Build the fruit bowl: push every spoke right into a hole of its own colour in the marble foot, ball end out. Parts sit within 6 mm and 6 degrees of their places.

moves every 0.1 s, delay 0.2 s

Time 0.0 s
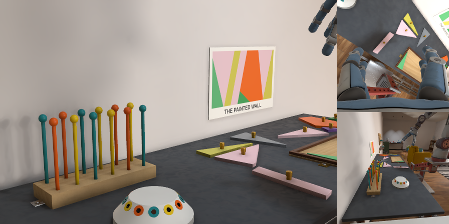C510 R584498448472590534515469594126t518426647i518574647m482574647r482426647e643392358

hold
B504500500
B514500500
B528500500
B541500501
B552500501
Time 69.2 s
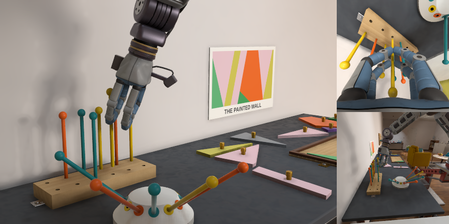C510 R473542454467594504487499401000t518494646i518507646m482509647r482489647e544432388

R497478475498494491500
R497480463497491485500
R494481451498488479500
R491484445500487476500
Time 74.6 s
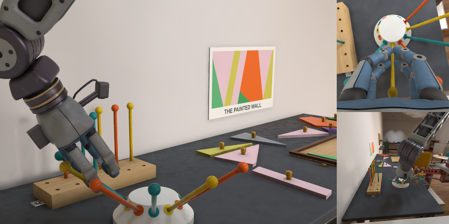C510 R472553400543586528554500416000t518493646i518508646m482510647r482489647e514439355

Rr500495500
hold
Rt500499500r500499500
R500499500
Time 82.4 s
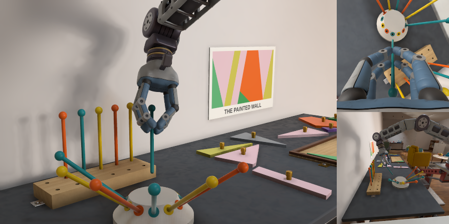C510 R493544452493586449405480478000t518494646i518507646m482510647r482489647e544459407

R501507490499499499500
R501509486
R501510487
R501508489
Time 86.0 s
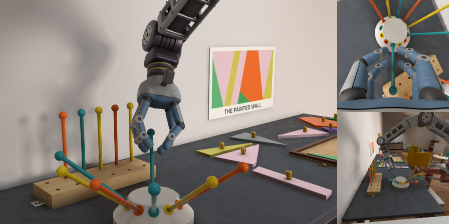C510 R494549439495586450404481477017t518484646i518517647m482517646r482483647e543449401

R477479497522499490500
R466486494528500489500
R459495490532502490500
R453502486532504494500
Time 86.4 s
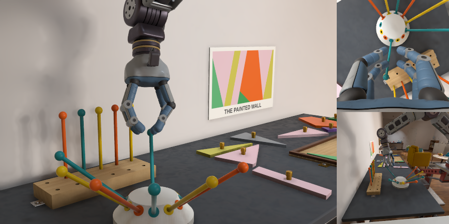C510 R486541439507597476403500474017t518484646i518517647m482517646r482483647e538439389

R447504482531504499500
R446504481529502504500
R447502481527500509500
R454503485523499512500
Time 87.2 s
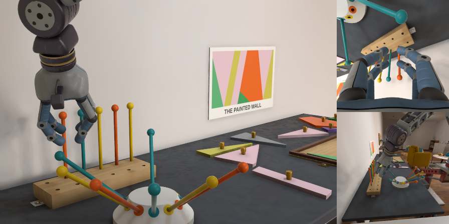C510 R450543431495589545402503483017t518484646i518517647m482517646r482483647e522435364

R495512514502500502500
R498509511
R499504506
hold
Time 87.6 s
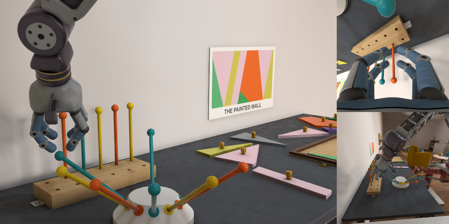C510 R447548436492587548402500482017t518484646i518517647m482517646r482483647e520439367

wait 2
R499504506
R498508512
R497511516499500499500
R497510516
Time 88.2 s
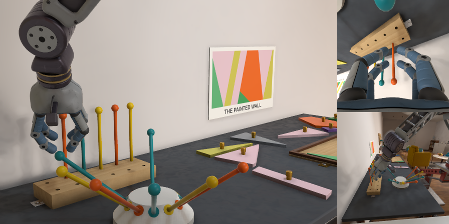C510 R446549438491587548402500482017t518484646i518517647m482517646r482483647e519441368

R497510514
R498508511
R498506507
hold
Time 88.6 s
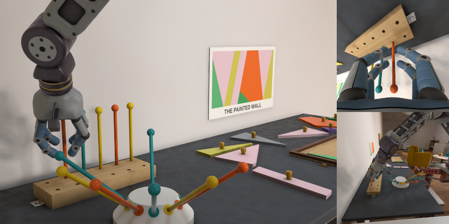C510 R445553444492588547402501482017t518484646i518517647m482517646r482483647e517447372

R500501501
hold
Rt500503500i500495499m500497500r500504500
Rt500504500i500494499m500495500r500505500
Rt500504500i500494500r500505500
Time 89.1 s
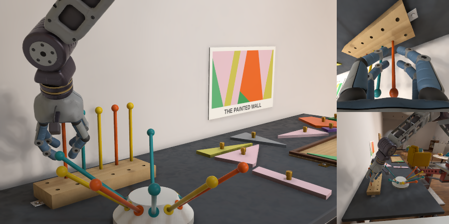C510 R445554445492588547402501482017t518484646i518517647m482517646r482483647e517448373

Rt500504500i500495500m500495500r500505500
Rt500504500i500495500m500495500r500505500
Rt500504500i500495500m500495500r500505500
Rt500504500i500495500m500500499r500501500
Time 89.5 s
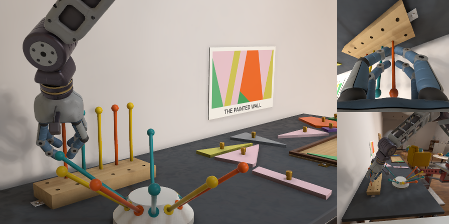C510 R445554445492588547402501482006t518489646i518510647m482512647r482489647e517448372

Rt500504500i500496500m500500499r500500499
R500498500t500501500i500499500m500497499r500503499
R500495500t500503498i500494497m500491497r500509497
R500488500m500492498
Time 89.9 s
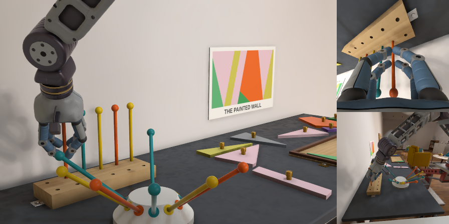C510 R445554445492588547402501482000t518493647i518506647m482512647r482489647e517448372

R500481500t500506497i500489495m500487495r500513495
R500475500t500502499i500496498m500493498r500507497
R500475500
R500481500
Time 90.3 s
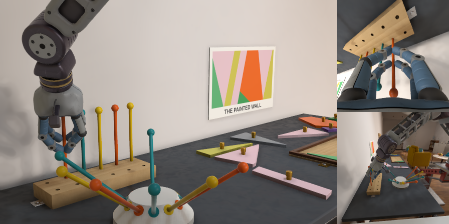C510 R445548445492588547402501482000t518493646i518505646m482510647r482491647e519444371

hold
R500498500
hold
Rt500502499
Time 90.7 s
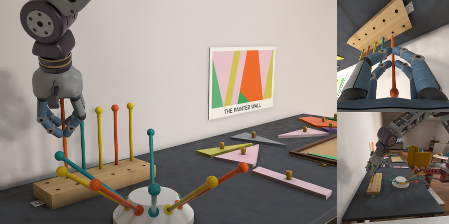C510 R445542445492588547402501482000t518492646i518505646m482511647r482491647e520442371

hold
R500496500500499499500
R499487499500498497500
R497482497498494493500
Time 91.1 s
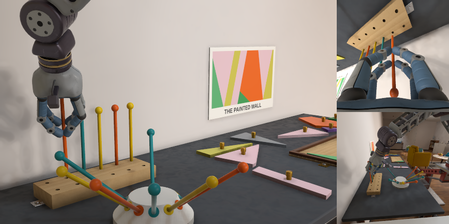C510 R445542445492588547402501482000t518492646i518505646m482511647r482491647e520441371

R495484494495489488500t500502499
R498491494491486484500i500497498
R502498494486484483500
R508503495481484484500
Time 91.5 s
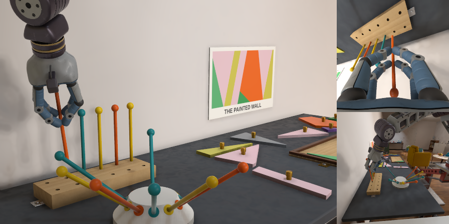C510 R444536443500591540406514468000t518492646i518505646m482511647r482491647e519443371

R511506495477484486500
R514506494476484489500
R514506492475482492500
R514505490477480492500
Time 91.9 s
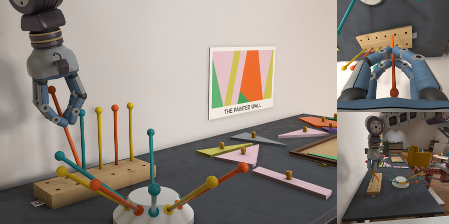C510 R448538440513598513420518443000t518492646i518505646m482511647r482491647e516456378

R514507489479478491500
R514508488483478491500i500496498
R515508489486481492500
R512507491490486494500
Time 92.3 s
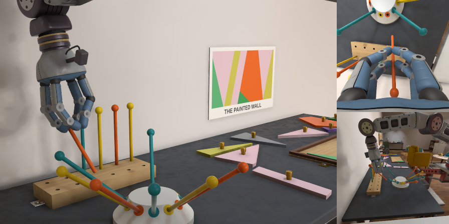C510 R454540434524596489442505419000t518492646i518505646m482511647r482491647e514470384

R509506494495492496500i500496499
R507506496
R506504496
R505505498500500500500
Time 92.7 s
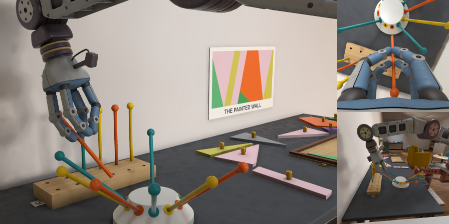C510 R459542431532593484454500411000t518492646i518505646m482511647r482491647e514473385

R504503498
R503503498
R502501499
hold
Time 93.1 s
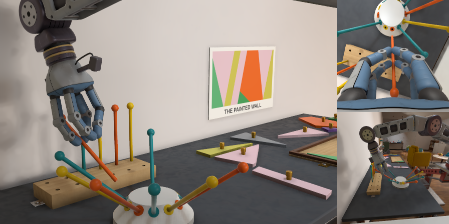C510 R461544430532593484454500411000t518492646i518505646m482511647r482491647e515468384

hold
hold
R503504498499500499500
R507508497498501498500
R510511496498501498500
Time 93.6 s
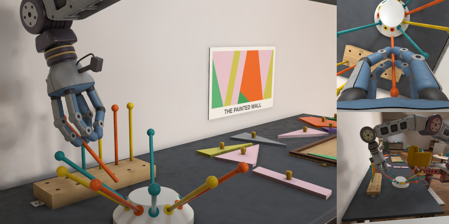C510 R461545430532593483454500411000t518492646i518505646m482511647r482491647e515468384

R510510496
R508508496499500499500
R506505497
R503503498
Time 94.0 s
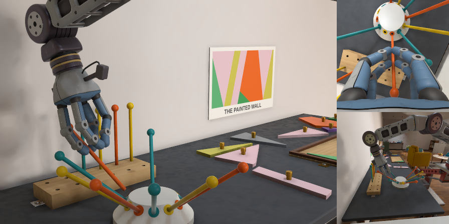C510 R465549428534592481453499412000t518492646i518505646m482511647r482491647e516466384

hold
hold
hold
R501501500
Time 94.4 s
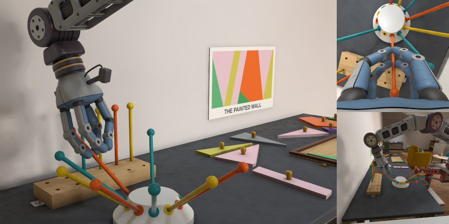C510 R466549428534592481453499412000t518492646i518505646m482511647r482491647e516465384

R502502500
R503503499
R505504498
R507506496
R509508496
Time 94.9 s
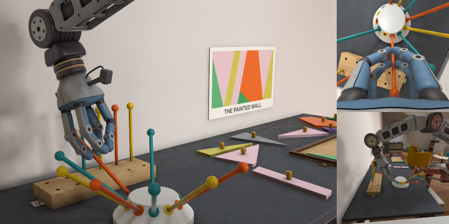C510 R467550428534592481453499412000t518492646i518505646m482511647r482491647e517463384

R509508496
R508506497
R505504497
R503503498
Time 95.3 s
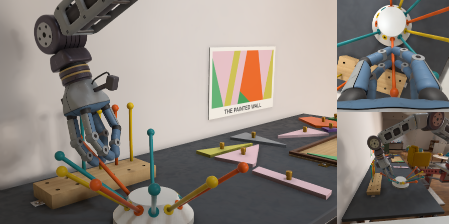C510 R470553426534592481453499412000t518492646i518505646m482511647r482491647e518460383

hold
hold
hold
hold
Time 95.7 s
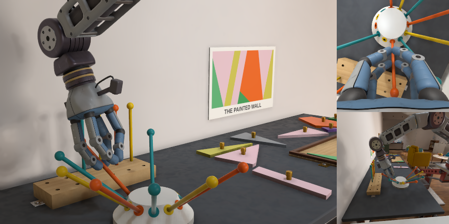C510 R471554425534592481453499412000t518492646i518505646m482511647r482491647e518459383

Rt500501500i500498499m500494498r500505498
Rt500497500i500504500m500499499r500500499
Rt500493500i500510500m500504499r500495499
Rt500492500i500511500m500506499r500493499
Rm500506500
hold
R501495500m500501500
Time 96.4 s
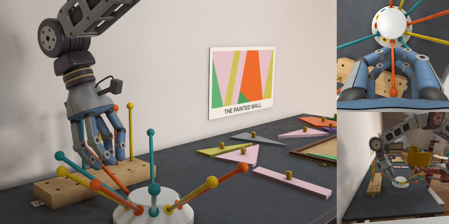C510 R471554425534592481453499412015t518484646i518515646m482515646r482485646e518459383

R502486499
R501476500502503501500
R499470502506508502500
R495468504510515504500
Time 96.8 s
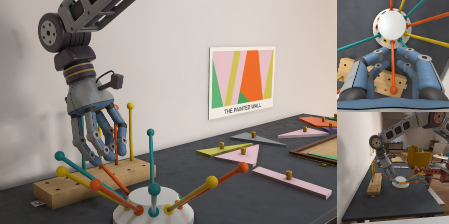C510 R471549425533592481452500412017t518484646i518517646m482516646r482483646e519455382

R490470506515522506500
R486477508519525508500
R482485509522525510500
R480492509523524512500
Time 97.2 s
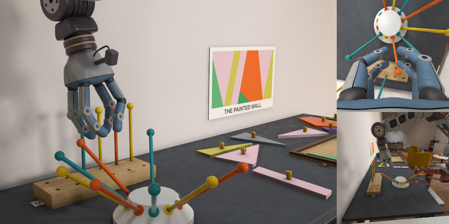C510 R468538428522597493430511430017t518483646i518517646m482516646r482483646e524443378

R479497510522523514500
R482503513520523516500
R485509518518522517500
R489515521514518516500
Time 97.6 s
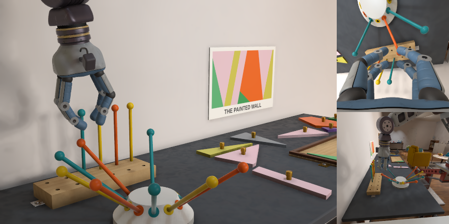C510 R459536433506598519409513462017t518483646i518517646m482516646r482483646e526435372

R493519523509512512500
R496520521505507507500
R497516517
R498510510501501501500
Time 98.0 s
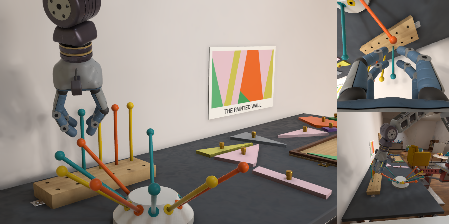C510 R455543443495594533402501481017t518483646i518517646m482516646r482483646e525437373

R499504505
hold
hold
hold
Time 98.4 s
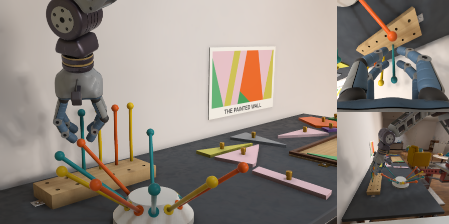C510 R455546445494594534402500482017t518483646i518517646m482516646r482483646e525439375

R499505504
R498510508
R497514512499500499500
R497513513
R498513511
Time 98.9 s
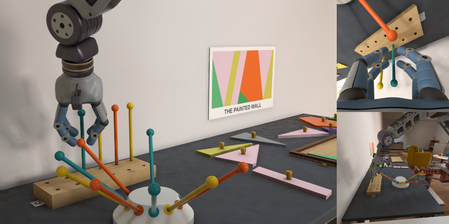C510 R454549448494594533402501482017t518483646i518517646m482516646r482483646e523443377

R498510508
R498506505
R499503503
hold
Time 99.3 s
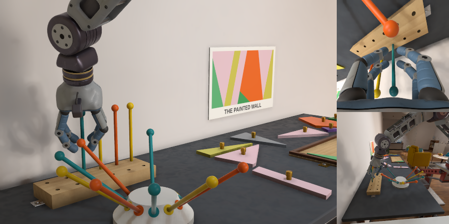C510 R453553452495594533402501482017t518483646i518517646m482516646r482483646e522448380

hold
R500500500t500501500i500499500m500499500r500501500
Rt500504500i500496500m500495500r500504500
hold
Rt500504500i500496500m500495500r500504500
Rt500504500i500496500m500495500r500504500
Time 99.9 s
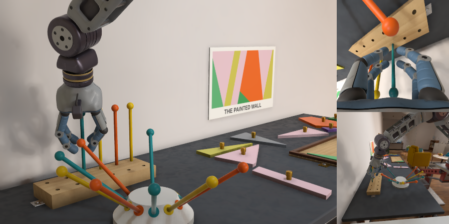C510 R453554452495594533402501482013t518486646i518515646m482514646r482485646e522448380

Rt500504500i500496500m500495500r500504500
Rt500504500i500496500m500495500r500504500
Rt500504500i500496500m500500499r500499500
Rt500504501i500496501m500501500r500499500
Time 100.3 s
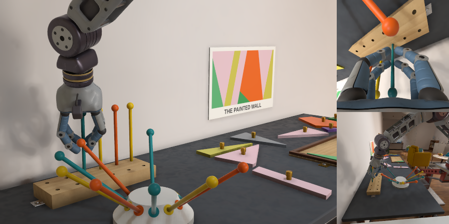C510 R453554452495594533402501482004t518491646i518510646m482510647r482488647e522448380

Rt500504500i500496500
Rt500500499i500498499m500496499r500504499
R500497500t500506497i500491495m500488496r500511496
R500492500t500503498i500494497m500492497r500508497
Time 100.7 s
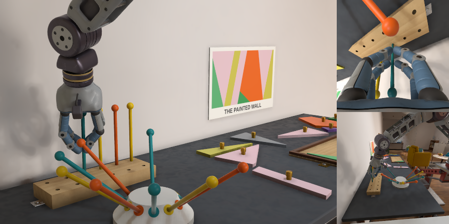C510 R453554452495594533402501482000t518494647i518508647m482510647r482487647e522448380

R500484500m500493498r500507498
R500478500t500503499
R500475500
R500477500
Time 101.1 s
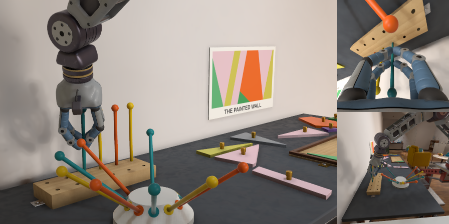C510 R453549452495594533402501482000t518494646i518507646m482508647r482489647e523446379

R501486500
R500494500
hold
R500500500i500496498
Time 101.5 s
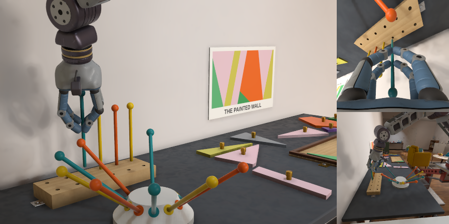C510 R453542452495594533402501482000t518494646i518507646m482509647r482489647e524443378

hold
R501499500
R504493499498502501500
R510486497496505502500
R522487494491511505500
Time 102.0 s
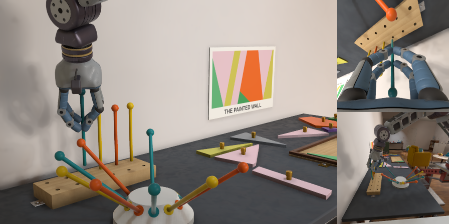C510 R453541452495594533402501482000t518494646i518507646m482509647r482489647e525442378

R533492490487516507500t500502498
R544497488484520508500
R549500486483522509500t500502499
R552501485483523509500
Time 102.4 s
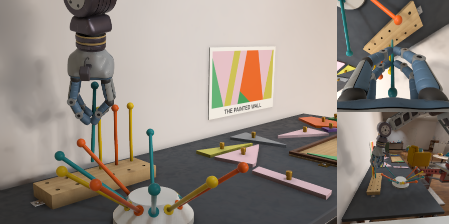C510 R463537449492597521400492500000t518494646i518507646m482509647r482489647e534433379

R551500484484523508500
R551499482485524508500
R550498481486524508500
R550498480487524507500
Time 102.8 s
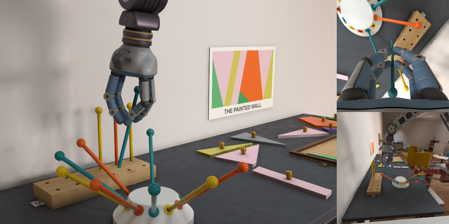C510 R484537441483599502408483535000t518494646i518507646m482509647r482489647e548422380

R549498480487525507500
R548498478487526507500
R547498477488526506500
R546500476489526506500
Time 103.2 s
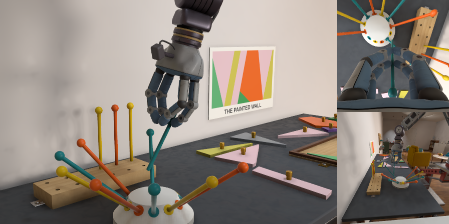C510 R504536433471595493429484568000t518494646i518507646m482509647r482489647e563412377

R546501477489527506500
R544504478490527506500
R540506481491526506500
R533508484492522505500i500497499
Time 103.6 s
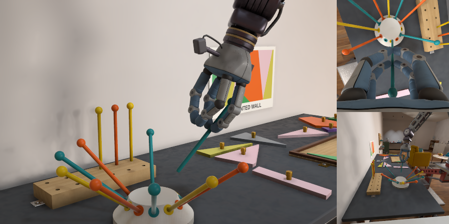C510 R523536423459591491461491592000t518494646i518507646m482509647r482489647e575406372

R525509488494518504500
R511510492496512503500
R499511495498507501500
R491512498499503500500
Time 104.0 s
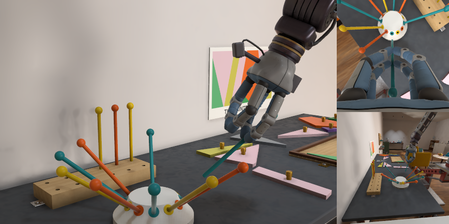C510 R535539417451587497491499600000t518494646i518507646m482509647r482489647e581404371

R489510498
R492507499
hold
hold
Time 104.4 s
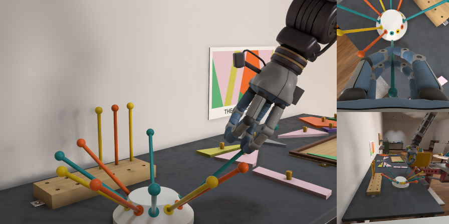C510 R531543416450587497495500600000t518494646i518507646m482509647r482489647e578406374

hold
R495503500
R489506499500500501500
R485509499
